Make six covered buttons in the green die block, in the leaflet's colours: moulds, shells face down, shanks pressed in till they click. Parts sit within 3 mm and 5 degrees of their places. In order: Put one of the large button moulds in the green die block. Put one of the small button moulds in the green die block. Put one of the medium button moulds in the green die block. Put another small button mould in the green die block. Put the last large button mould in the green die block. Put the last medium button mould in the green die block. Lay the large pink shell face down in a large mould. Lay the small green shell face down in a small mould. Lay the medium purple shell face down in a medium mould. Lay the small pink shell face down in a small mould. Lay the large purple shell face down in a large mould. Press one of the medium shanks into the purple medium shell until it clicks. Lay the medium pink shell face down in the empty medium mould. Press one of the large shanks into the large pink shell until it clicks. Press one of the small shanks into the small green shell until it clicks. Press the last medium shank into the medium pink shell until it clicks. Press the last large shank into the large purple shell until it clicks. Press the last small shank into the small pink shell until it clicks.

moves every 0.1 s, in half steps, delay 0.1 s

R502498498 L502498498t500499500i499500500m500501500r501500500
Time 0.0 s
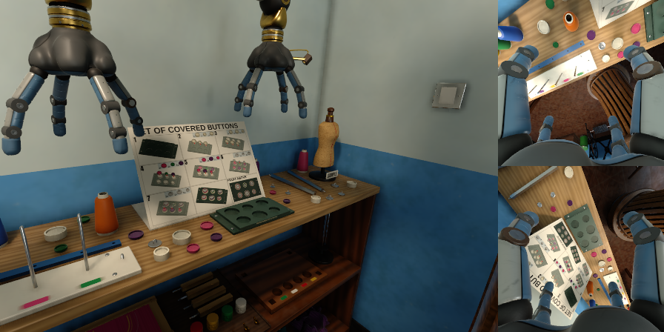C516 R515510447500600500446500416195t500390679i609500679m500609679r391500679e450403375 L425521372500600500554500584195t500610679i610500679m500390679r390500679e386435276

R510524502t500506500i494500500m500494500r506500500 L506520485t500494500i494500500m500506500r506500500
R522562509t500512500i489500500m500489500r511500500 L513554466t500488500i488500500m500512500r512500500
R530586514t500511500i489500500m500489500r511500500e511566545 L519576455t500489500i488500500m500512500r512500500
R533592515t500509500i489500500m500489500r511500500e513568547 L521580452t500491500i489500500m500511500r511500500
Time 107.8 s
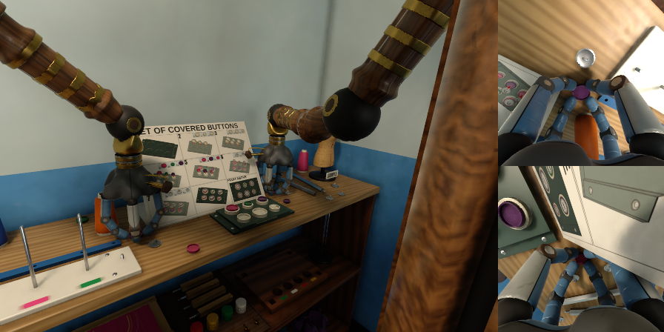C516 R527589485500600500542500591022t500479678i521500679m500521679r479500679e554506385 L430589402500600501541500409034t500527679i526500679m500473679r473500679e393449333

hold
R502492500
R506480497
R521470489
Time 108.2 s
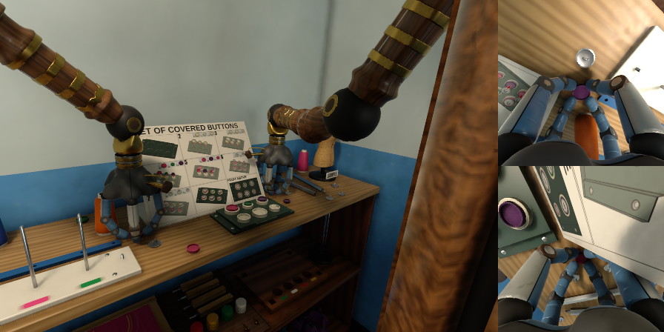C516 R527588485500600500542500591023t500479678i521500679m500522679r479500679e554506385 L430589402500600501541500409033t500527679i526500679m500473679r473500679e393449333

R537466476
R537462452
R528460429500496500500
R503470415500492500500
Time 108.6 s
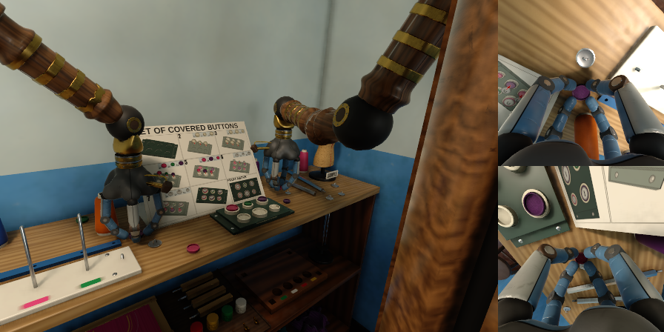C516 R533581480500600500542500591023t500479678i521500679m500522679r479500679e559511378 L430589402500600500541500409033t500527679i526500679m500473679r473500679e393449332

R482482406498490500500
R473492403496490501500
R471496403496488501500 L502502498498500500500
R472498407498488500500
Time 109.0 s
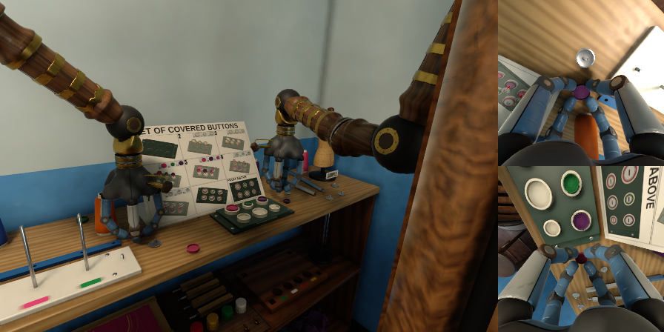C516 R530576460500600501536499593023t500479678i521500679m500522679r479500679e575517365 L430589401500600501541501409034t500527679i527500679m500473679r473500679e393449332

R477502416498492500500
R486514449496496501500
R495526482
R500524498
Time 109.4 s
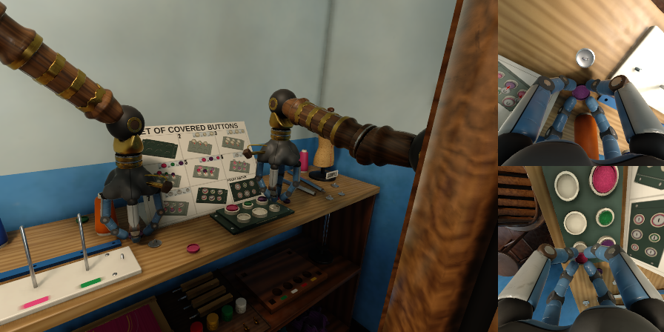C516 R525577443500600501529499596023t500479678i521500679m500522679r479500679e588519360 L430589401500600500541500409034t500527679i527500679m500473679r473500679e393449333

R500514500
hold
R504500497
hold
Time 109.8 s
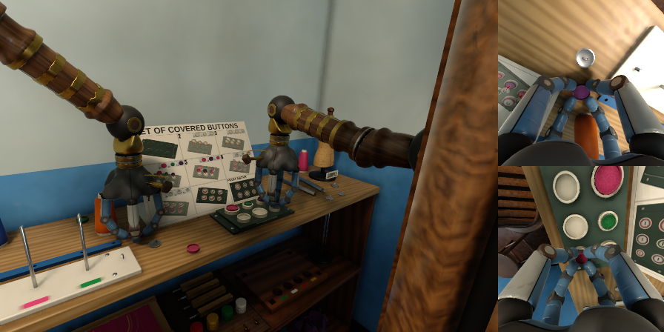C516 R525581443500600500529500596023t500479678i521500679m500522679r479500679e587519360 L430589401500600500541500409033t500527679i526500679m500473679r473500679e393449333

hold
R500502498
R500506498t500502500i497500498m500496498
R502506498 Lm498503499r503500499
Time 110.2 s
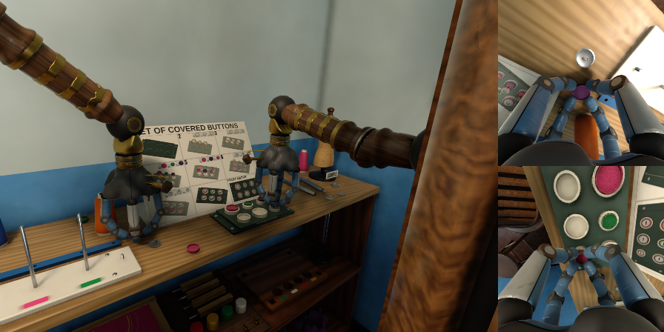C516 R525581443500600500529500596023t500479678i521500679m500522679r479500679e588519360 L430589401500600500541500409033t500527679i526500679m500473679r473500679e393449333

R504506499
R504506499
R502506498
R502504498
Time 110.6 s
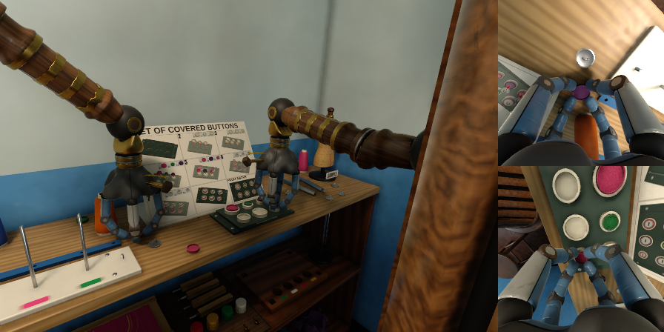C516 R525583443500600500529500596022t500479679i521500678m500521679r479500679e588519360 L430589401500600500541500409033t500527679i526500679m500473679r473500679e393449333

hold
hold
Rt500501500i499500500m500499500r502500499 L504490497r504501498
R502498500t500501500i499500500m500499500r500501500 L505478495500498500500
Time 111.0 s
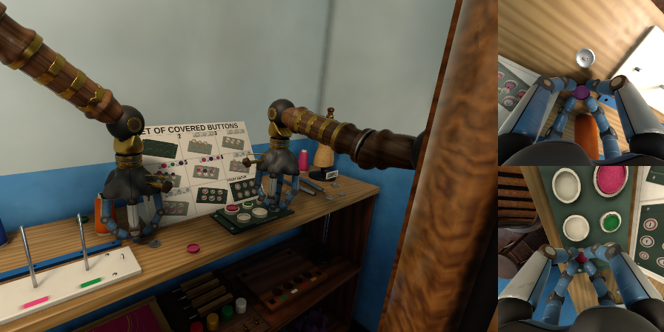C516 R525583443500600500529500596022t500479679i521500678m500521678r479500679e588519360 L430589401500600500541500409033t500527679i526500679m500473679r473500679e393449333

Rt500499500i501500500m500501500r499500500 L514466484500492500500t500497499m500504498r504500498
R502494500t500498500i502500500m500502500r498500500 L526460470500484500500
R502484498t500497500i503500500m500503500r497500500 L553458476500476500500e495502482
R508474501t500497500i503500500m500503500r497500500 L580462492500470500500e508518499
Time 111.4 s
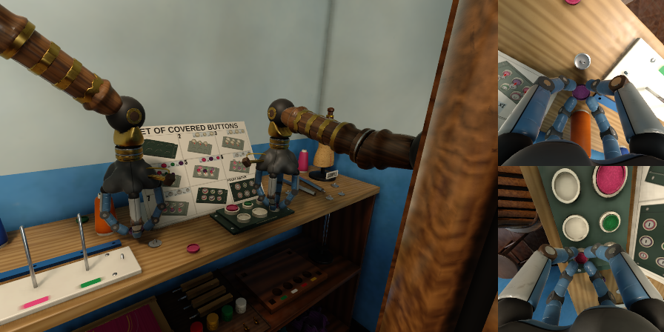C516 R525583443500600500529500596025t500478680i522500679m500522679r478500679e588519360 L433583398500600500547500412033t500527679i526500679m499473679r473501679e390446330

R536472521500506500500t500496499r497500500 L593474516500468500500e522530527
R565474543500514500500t500498499 L596484536498470500500e533540546
R579482553500520500500 L596492546498472500500e543546554
R583492554500520500500 L594498549500472500500e549546555
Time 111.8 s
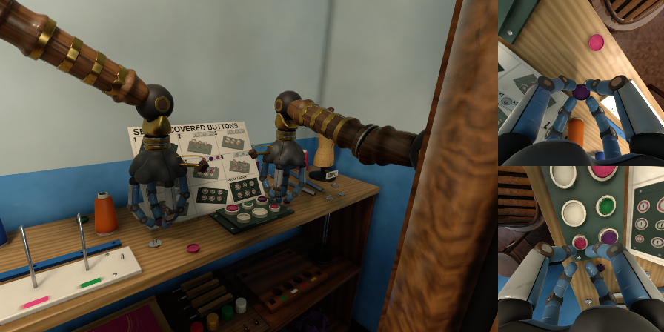C516 R532577448500600500534500594031t500474679i525500679m500525679r475500679e588519361 L451576400500600500566500425033t500527679i526500679m499473679r473501678e394451333

R583498554500520500500 L592500547500472500500e553546555
R583500552500520500500 L592498547500472500500e557544556
R583500552502520500500 L592498547502472502500e559542556
R581498553502520498500 L594498547502474502500i496501499m501504499r504499499e563540555
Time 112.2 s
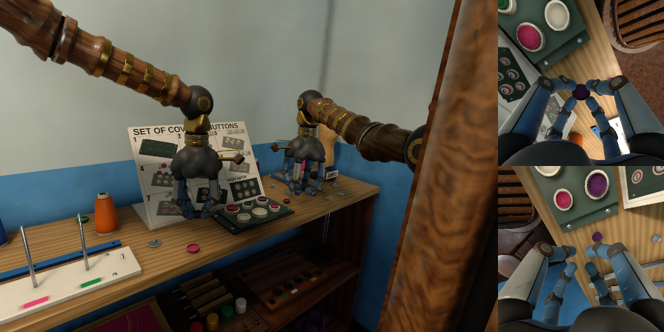C516 R550576460499600499548501587032t500474679i525500679m500525679r475500679e586519363 L472576412500600499581499442033t500527679i526500679m499473679r473501678e405461345

R581498555502520498500 L592498547502472500500e567536553
R581498555502522498500e449486538 L590496549502472500500e571532552
R583498554502522498500e448484544 L590498549502472500500e573530552
R581496553502520498500 L590498549502472500500e576526551
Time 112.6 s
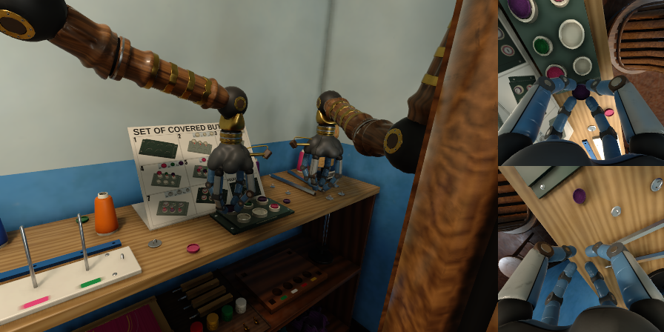C516 R568576472499600499562501578032t500474679i525500679m500525679r474500679e578517369 L492576423500600499592500461033t500527679i526501679m500473679r473500679e420469357

R581494553502520498500 L586496546502472500500e576520547
R579494553502520498500 L575498539502476500500e569516540
R576494551502518498500 L544512524502486500500
R567494544502516498500 L513524506
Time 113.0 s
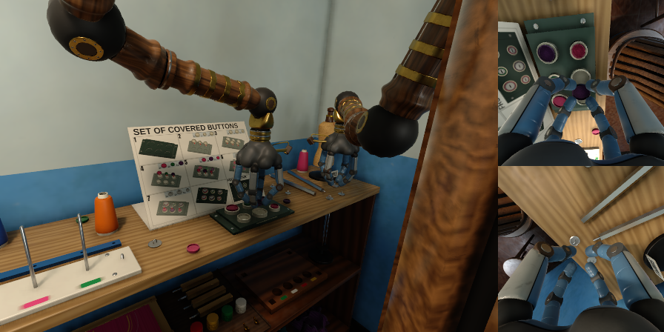C516 R586575485499600499573502568032t500474679i525500679m500525679r474500679e570512382 L511576433500600498598500481033t500527679i526501679m500473679r473500679e437474368

R538494525502510498500 L498522498504500499500
R509494507 L495512495
L497504494
hold
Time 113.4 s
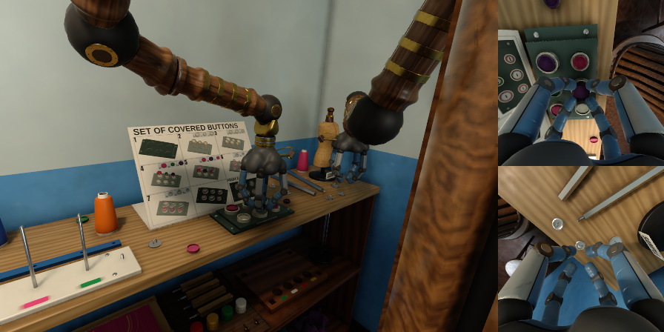C516 R596575491499600499578502562032t500474679i525500679m500525679r474500679e569509391 L513580434500600499599500483033t500527679i526501679m500473679r473500679e440476368

R498498498502500498500
Li496499498m499504498r504501498
hold
R499498496
